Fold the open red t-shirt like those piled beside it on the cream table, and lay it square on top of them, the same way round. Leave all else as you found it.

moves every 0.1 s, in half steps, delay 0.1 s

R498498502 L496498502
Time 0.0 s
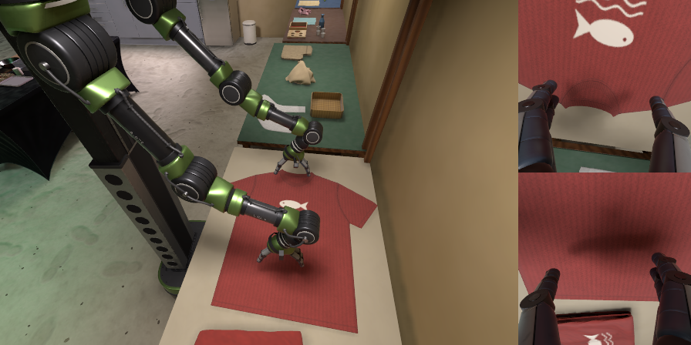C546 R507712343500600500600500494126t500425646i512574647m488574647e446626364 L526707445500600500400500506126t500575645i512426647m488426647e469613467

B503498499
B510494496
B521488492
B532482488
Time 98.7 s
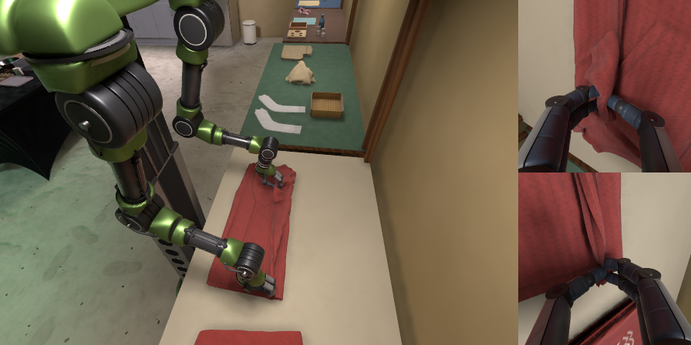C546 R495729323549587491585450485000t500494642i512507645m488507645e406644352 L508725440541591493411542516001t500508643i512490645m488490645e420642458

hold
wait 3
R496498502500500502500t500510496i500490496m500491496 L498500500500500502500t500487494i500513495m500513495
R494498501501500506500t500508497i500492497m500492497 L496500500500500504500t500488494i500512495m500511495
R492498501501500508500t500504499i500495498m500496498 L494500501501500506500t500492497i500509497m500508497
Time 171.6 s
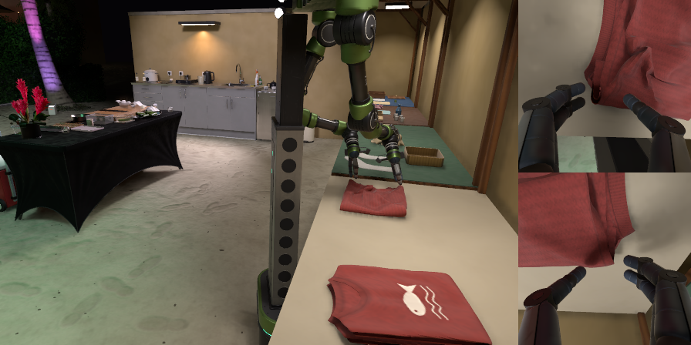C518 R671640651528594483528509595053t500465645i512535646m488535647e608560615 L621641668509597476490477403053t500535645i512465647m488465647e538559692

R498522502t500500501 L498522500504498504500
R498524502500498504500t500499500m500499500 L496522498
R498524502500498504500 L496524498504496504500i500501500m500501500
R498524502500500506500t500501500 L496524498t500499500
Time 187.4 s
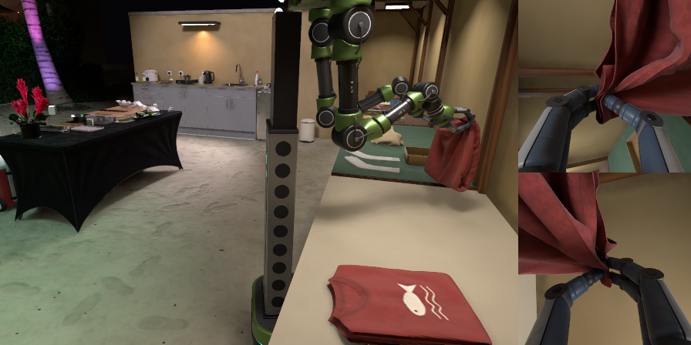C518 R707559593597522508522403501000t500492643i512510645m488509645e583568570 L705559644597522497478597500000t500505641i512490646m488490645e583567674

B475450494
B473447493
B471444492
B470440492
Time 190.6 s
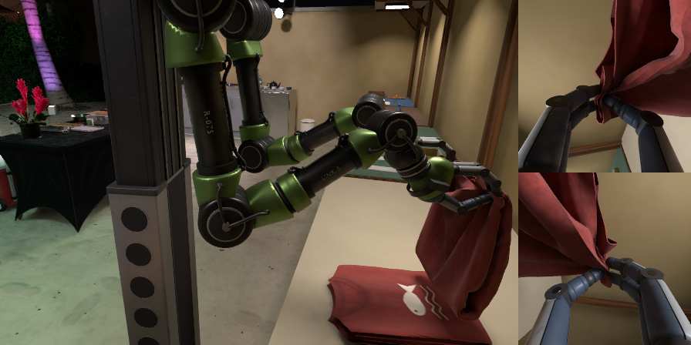C518 R611559409597522493522403498000t500492643i512510645m488509645e484568403 L618559460596522483478597504000t500505641i512490645m488490645e500567506

hold
hold
hold
hold
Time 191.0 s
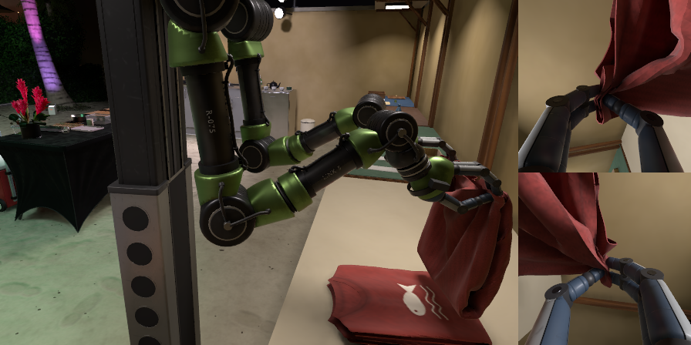C518 R612559409597522493522403499000t500492643i512510645m488509645e484568404 L618559461596522483478597504000t500505641i512490645m488490645e500567506

hold
hold
hold
hold
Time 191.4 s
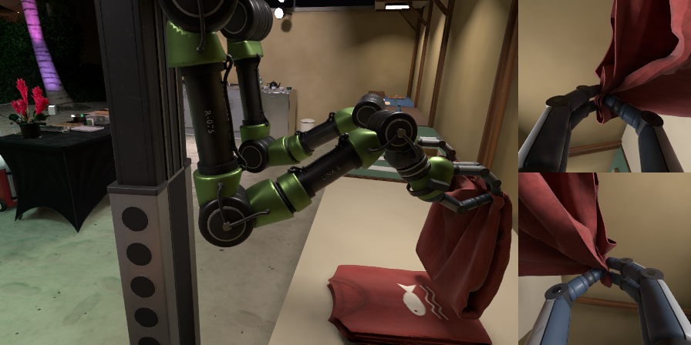C518 R611559409597522493522403498000t500492643i512510645m488509645e484568404 L618559460596522483478597504000t500505641i512490645m488490645e500567506

hold
hold
hold
hold
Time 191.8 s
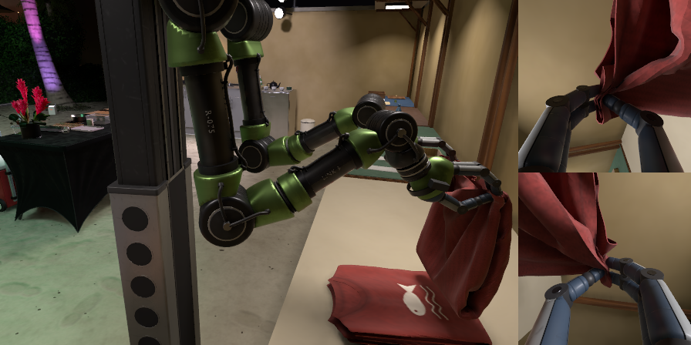C518 R611559409597522493522403498000t500492643i512510645m488509645e484568404 L618559460596522483478597504000t500505641i512490645m488490645e500567506

hold
R500500502 L500500500
R502500502 L504500502
R506500502500502500500 L508500502
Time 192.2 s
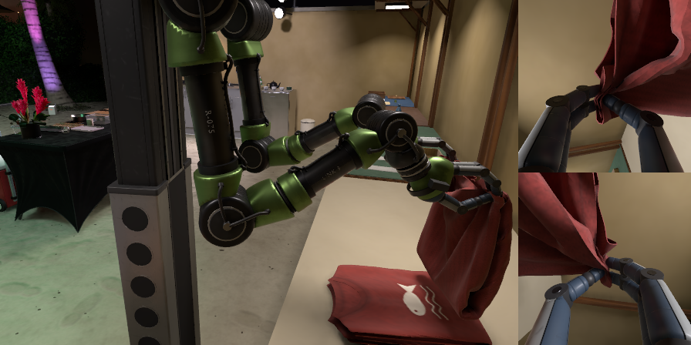C518 R612559409597522493522403498000t500492643i512510645m488509645e484568404 L618559460596522483478597504000t500505641i512490645m488490645e500567506

R508500502 L510500502
R512502502 L514502502500502500500
R514504502500502500500 L516504502
R516506502 L520506502
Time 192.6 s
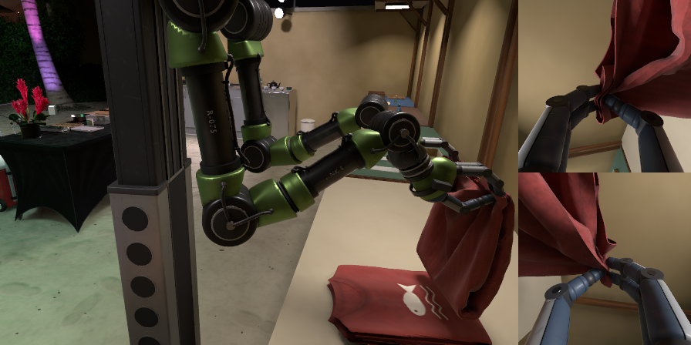C518 R614560409597523492522403498000t500492643i512510645m488509645e486568404 L620560461596522482478597504000t500505641i512490645m488490645e502567506

R518506502500502502500 L522506502500502502500
R520508502500502502500 L524508502
R520510502500504502500 L526510504500504502500
R522514504 L526514502
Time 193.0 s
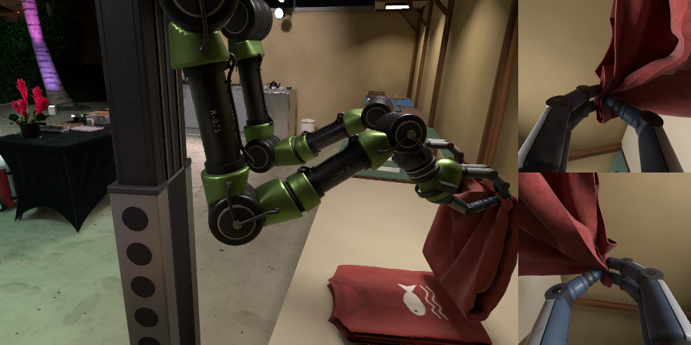C518 R616561410597523491523403498000t500492643i512510645m488509645e488567404 L624561461596523481477597504000t500505641i512490645m488490645e504567505

R522514504 L528514504
R520514504500502500500 L526514502502502500500
R518516502500504500500 L526516502502504500500
R518518502 L522518502
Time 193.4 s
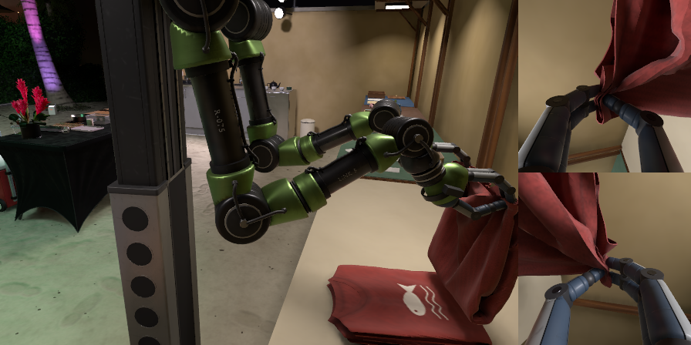C518 R620563410597524490524403498000t500492643i512510645m488509645e491567405 L628563461595524480477597505000t500505641i512490645m488490645e506566504

R518518502500504502500 L522518502500504502500
R518520502 L522520502
R518522502500502502500 L524522502500502502500
R516526502500502502500 L522526502500502502500
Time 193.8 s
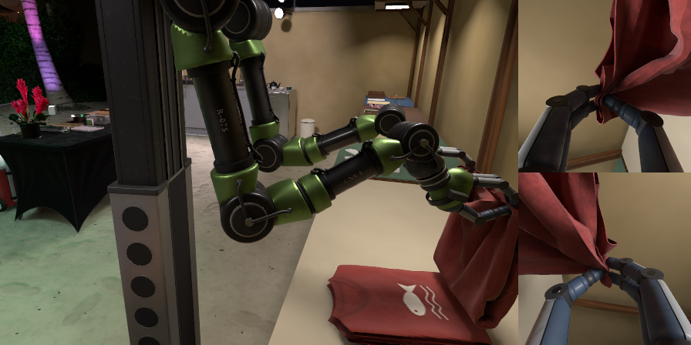C518 R623566410596524488524403497000t500492643i512510645m488509645e494567405 L632567461594524478476597505000t500505641i512490645m488490645e509566504

R514526502 L520526502
R510528502502502502500 L516528502500502502500
R508528502 L510528502
R502528502500502502500 L506528500
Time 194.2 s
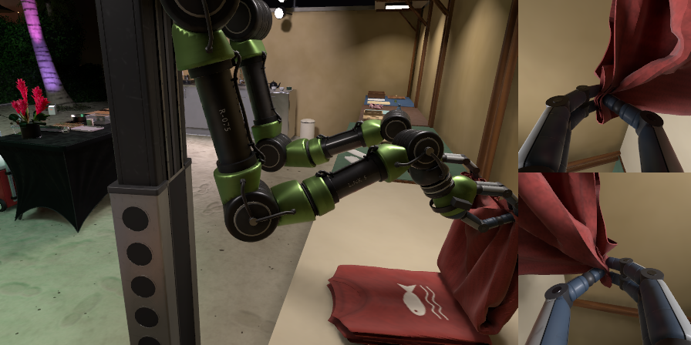C518 R626571411596526487525403497000t500492643i512510645m488509645e495566405 L636571462594525477475597506000t500505641i512490645m488490645e511565504

R500528502500502502500 L500528500502502502500
R496530502 L496530500
R494530500500500502500 L494530502
R492532500 L492530502500500502500
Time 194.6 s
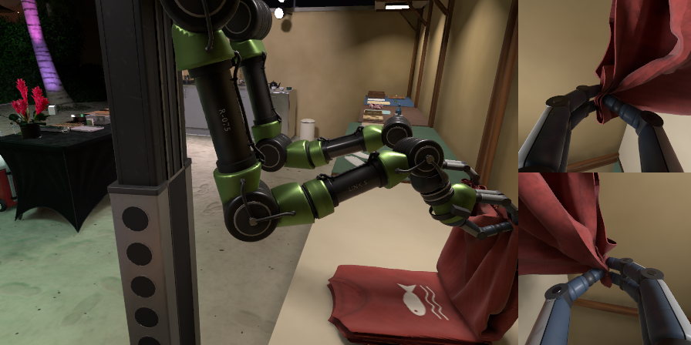C518 R626576411595527486526404496000t500492643i512510645m488509645e495566405 L636576462594526477474596507000t500505641i512490645m488490645e511565504

R490530500500500502500 L490530502500500502500
R488528502 L488528502
R484526502500500502500 L484528502500500502500
R482526504 L480526502
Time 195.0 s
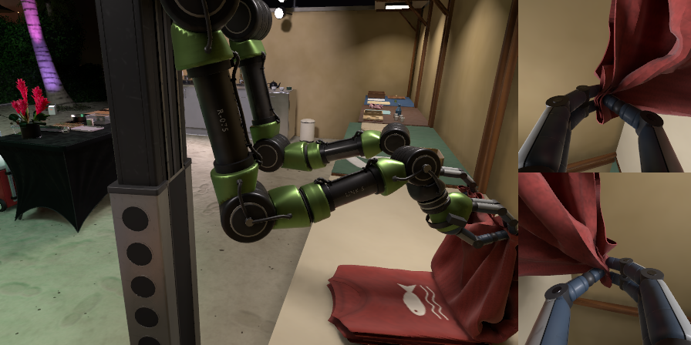C518 R625581411595528486527404496000t500492643i512510645m488509645e493567405 L635581462593527477473596507000t500505641i512490645m488490645e509566504

R478524504 L478524504
R476524504500498502500 L476522504
R474524504 L474522506502500502500
R474522506 L472522506
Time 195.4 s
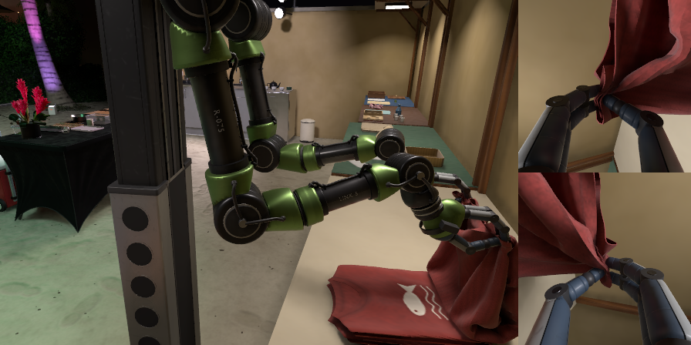C518 R622585411595528487528404497000t500492643i512510645m488509645e490567405 L632585462593528477473596506000t500505641i512490645m488490645e506567505

R474522506 L472522506500498502500
R476522506 L474522506
R476522504502500502500 L474524506
R476522504 L474522504
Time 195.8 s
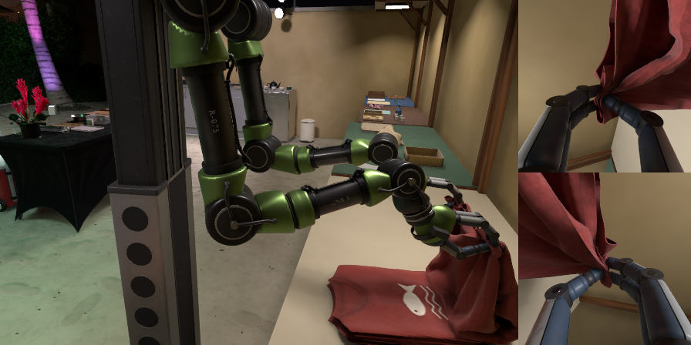C518 R619588412595529487529404497000t500492643i512510645m488509645e487568404 L628588463593529478472596507000t500505641i512490645m488490645e502567507

R476522504 L474524504502500502500
R474522504500498502500 L474522504
R476522504 L476520504
R476522504 L474522504
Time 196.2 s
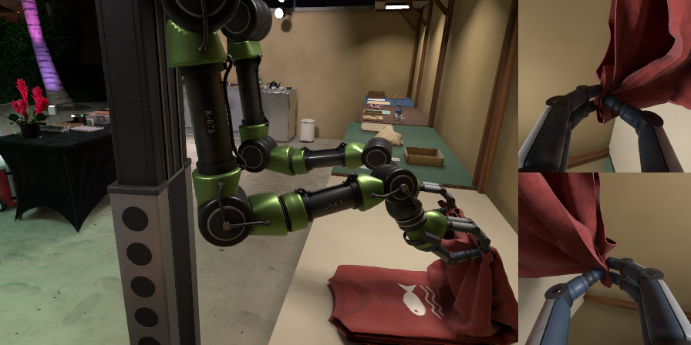C518 R615592413595530488530405496000t500492643i512510645m488508645e483568404 L625592464593530478471595507000t500505641i512490645m488490645e499568508

R476522506 L474522506500498502500
R474522506500500502500 L474522506
R474520506 L474520506
R476520504 L474520506
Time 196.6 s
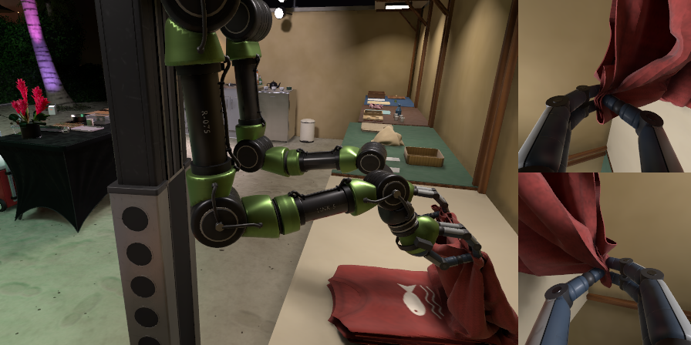C518 R612596413594531488530405496000t500492643i512510645m488508645e480568403 L621596464593531479470595507000t500505641i512490645m488490645e496568509

R476520504500498502500 L474520506500500502500
R476518504 L476518504
R478516504 L476518504
R480514504 L478516504
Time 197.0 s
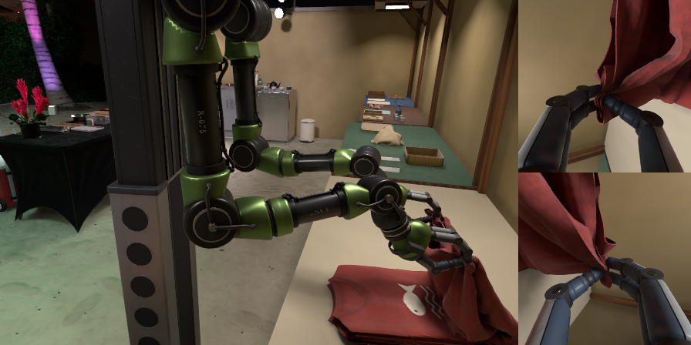C518 R608599414594532489531405497000t500492643i512510645m488508645e477568403 L617599465592532479469595507000t500505641i512490645m488490645e493568511

R482514504500500502500 L480512504
R484512504 L484510504500498500500
R486510502 L486508502
R488506502 L488508502
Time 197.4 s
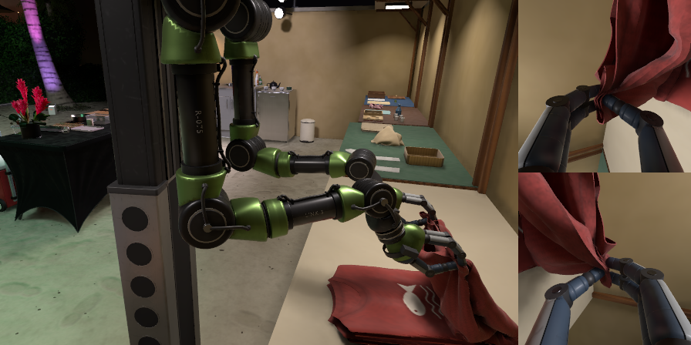C518 R606601415594532489532405497000t500492643i512510645m488508645e474568402 L615601466593532479469595507000t500505641i512490645m488490645e490568512

R492504502 L490506502502500502500
R494502502
hold
L498498500500500500500
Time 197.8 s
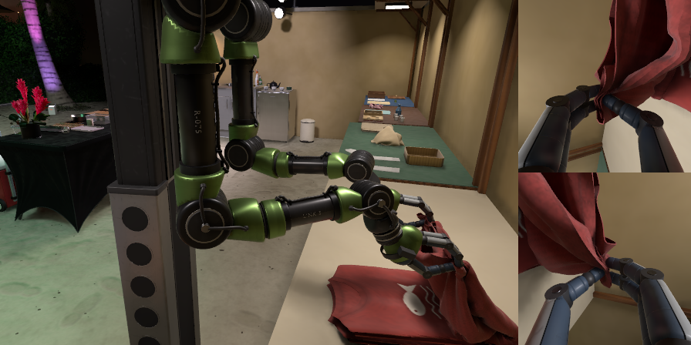C518 R605602415594533489532405497000t500492643i512510645m488508645e474568402 L614602466592533480468595507000t500505641i512490645m488490645e489568512

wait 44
R494498500 L494498500
R490498502 L490498502
R484498502 L482498504
R478500504 L478500504
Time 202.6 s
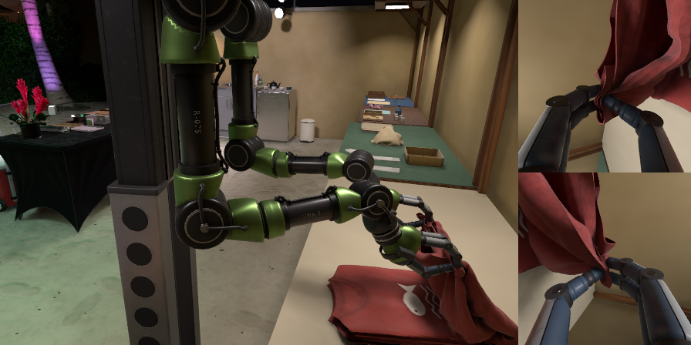C518 R604602415594533489532405497000t500492643i512510645m488508645e473568402 L613602466592533480468595507000t500505641i512490645m488490645e489568512

R474500504502498500500 L472500506
R470500506 L466502506500498502500
R468500506500498502500 L464500508
R466502506 L464500506
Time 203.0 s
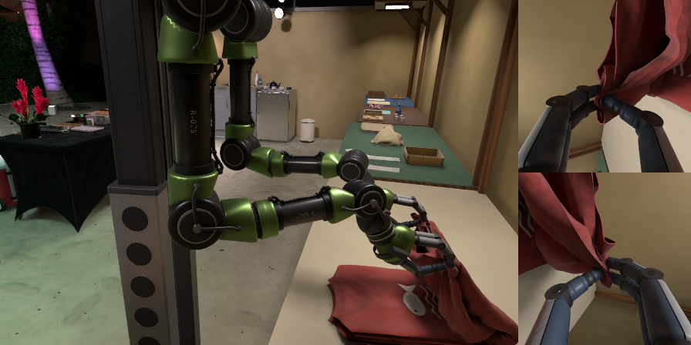C518 R601602416594533490533406496000t500492643i512510645m488508645e470568401 L609603467592533480468594507000t500505641i512490645m488490645e486568514

R466500506 L464502508
R464502506500500502500 L464502506
R464502508 L464504508
R466502508 L464504506500498502500
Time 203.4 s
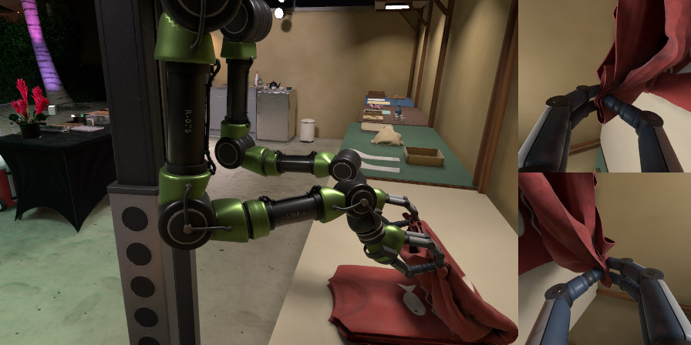C518 R595603416594534490534406497000t500492643i512510645m488508645e466568400 L604603468592534480467594507000t500505641i512490645m488490645e482568516

R466506506500498502500 L464504506
R468506506 L464506506
R468508506 L464508508
R468510506 L466510508
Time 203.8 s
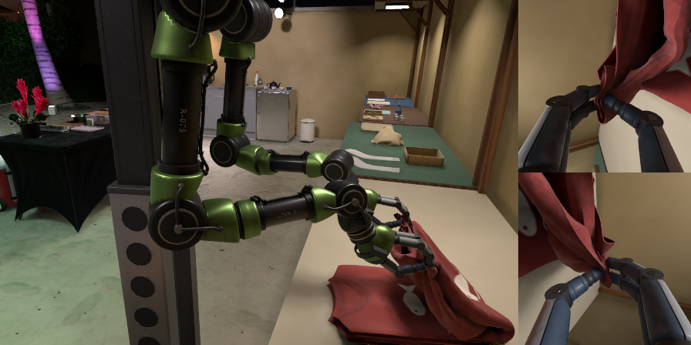C518 R591604417593535491535406497000t500492643i512510645m488508645e462567399 L598604469592534481466594506000t500505641i512490645m488490645e478567519

R468512506 L466512506502500502500
R468512506500498502500 L466512506
R470512506 L468512506
R474512506 L472512506500498500500
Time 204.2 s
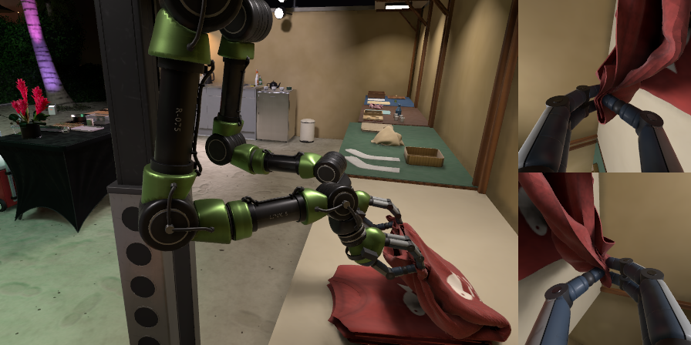C518 R586606418593535491535406497000t500492643i512510645m488508645e458566397 L593606470592535482465594507000t500505641i512490645m488490645e474567521

R478510504 L478510504
R482508504 L482508504
hold
hold
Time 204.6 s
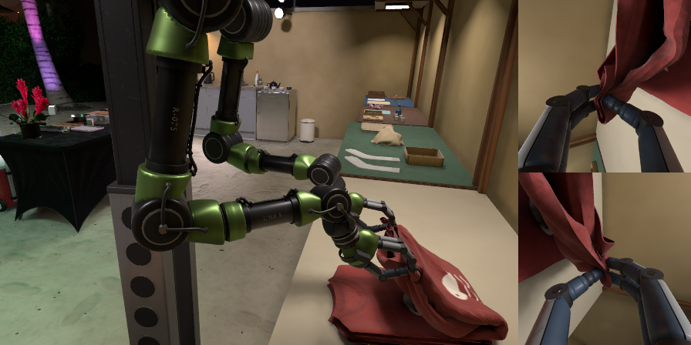C518 R583608419593536492536407497000t500492643i512510645m488508645e456566396 L590608470592535482465594507000t500505641i512490645m488490645e471566523

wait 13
R496500500 L494500500500500502500
R492500500 L492500502
R486502502 L486502502
R482502504 L482504504
